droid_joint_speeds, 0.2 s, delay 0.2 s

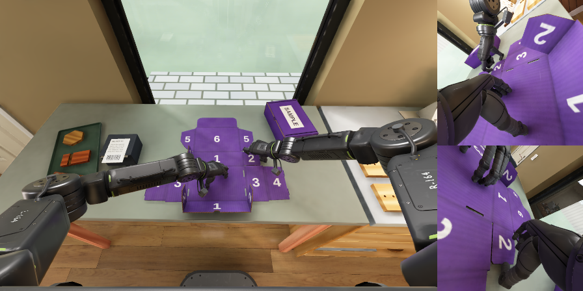R joints 78 31 -132 73 65 5 10, 574 -150 863, 25 1 -97, 49 86 13, 31, tips 10 8 91, 13 68 91, 6 37 63, -8 34 56, -18 33 50. L joints 49 31 -86 95 41 -40 19, 457 6 874, 1 -1 -100, -58 82 -2, 69, tips 13 3 104, 17 -77 106, 3 -79 105, -10 -81 102, -23 -81 89. Torso joints 856. Base. Head 0 52. Camera 124 -2 1520, 62 0 -79, 0 -100 0

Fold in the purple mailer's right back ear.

[0.10, 0.03, -0.11, 0.05, -0.10, 0.17, 0.23, 0.79, 0.002, 0.005, -0.003, 0.000, 0.000, 0.000, 0.000, 0.000, 0.000, 0.000, 0.000, 0.000, 0.000, 0.000, 0.000, 0.00, 0.01, 0.00, 0.01, -0.01, -0.01, 0.01, 0.16, 0.000, 0.000, 0.000, 0.000, 0.000, 0.000, 0.000, 0.000, 0.000, 0.000, 0.000, 0.000, 0.000, 0.000, 0.000, -0.001, 0.000, 0.000, 0.00, 0.00, 0.00]
